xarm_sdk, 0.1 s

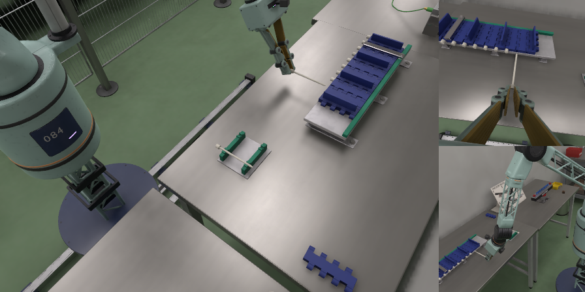R 518 644 63, 48 0 -87, 2 -100 0, 11. Camera 938 -114 779, -44 41 -80, 76 64 -8
arm.set_servo_cartesian([517.7, 644.3, 62.9, 179.7, -29.0, 1.1])
arm.set_gripper_position(52)

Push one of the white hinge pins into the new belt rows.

arm.set_servo_cartesian([522.5, 643.4, 61.9, 179.7, -28.9, 1.1])
arm.set_gripper_position(0)
